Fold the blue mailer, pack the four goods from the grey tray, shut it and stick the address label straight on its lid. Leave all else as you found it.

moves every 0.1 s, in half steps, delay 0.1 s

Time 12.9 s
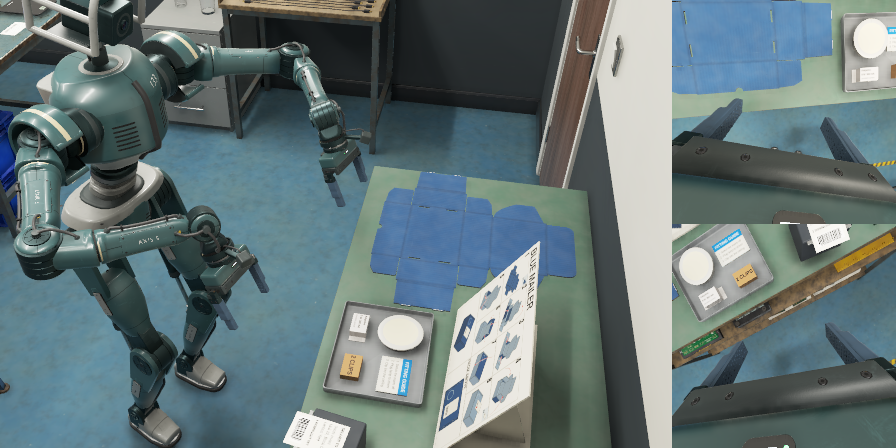C540 R451774499535592480452499412110e360722489 L508775601532593482451500413110e468723683

hold
hold
hold
hold
B503504503
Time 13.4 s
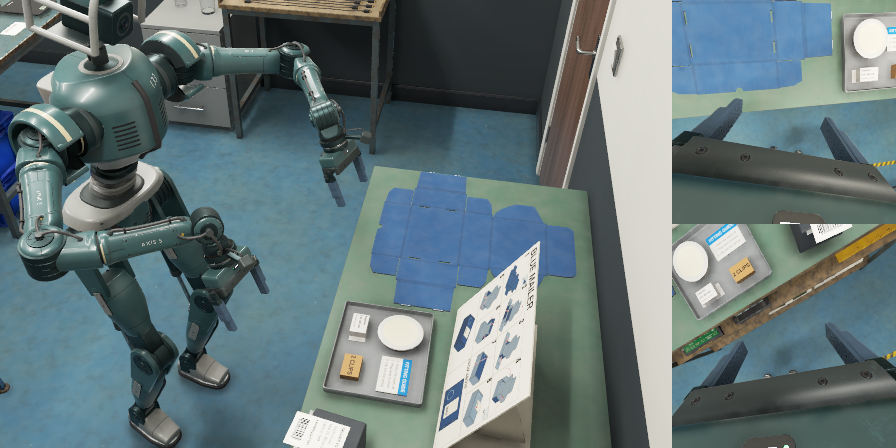C540 R451775499533593482451500413110e361722489 L508775601532593482451500413110e468723683

B506510509
B510516514
B514521519
B518525522
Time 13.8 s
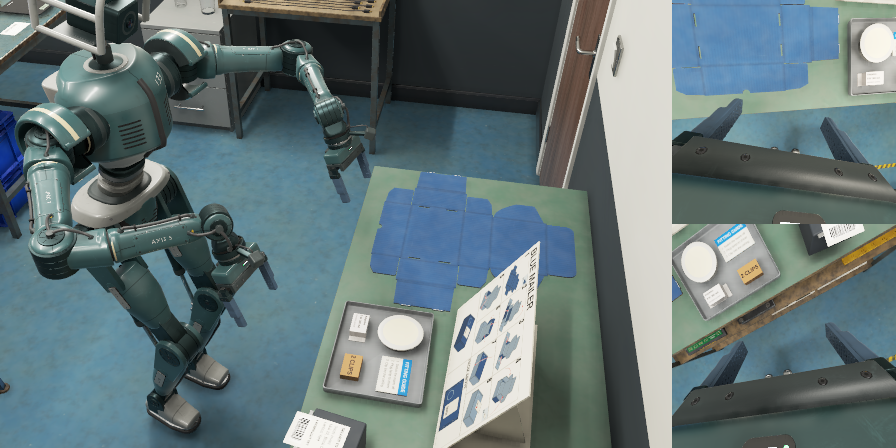C540 R459775504533593483454500411110e372722493 L513775609533593483454500411110e472723691

B520530526
B521533529
B523535531
R500500500 B524536532
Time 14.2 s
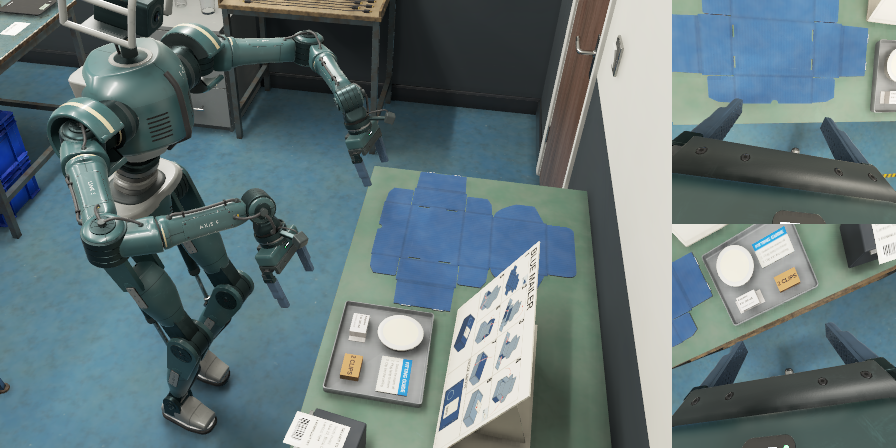C540 R482775521535593485461500408110e397722503 L528775629534593485461500408110e480723708

B523537532
B522536531
B522534530
B520530527
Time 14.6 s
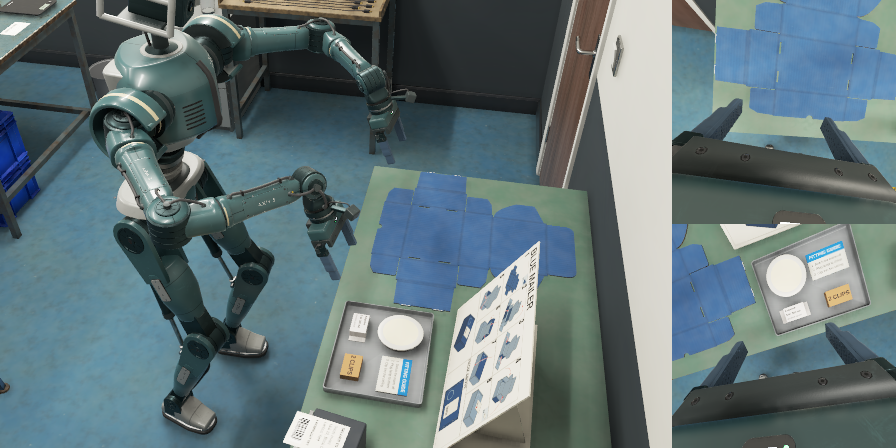C540 R507775543536593489470500405110e424722517 L542775655535593489470500405110e487723729

B518526524
B515522520
B511517515
B507512510
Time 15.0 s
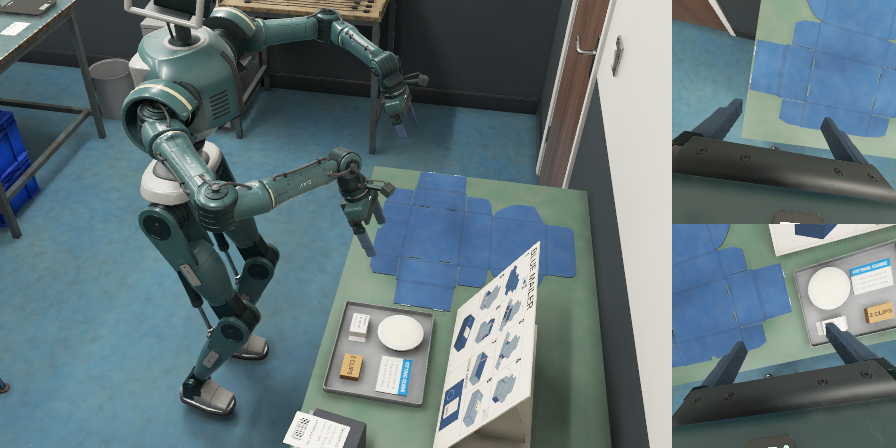C540 R524775559536593491477500403110e441722527 L551775674536593491477500403110e491723743

B504506505
hold
hold
hold
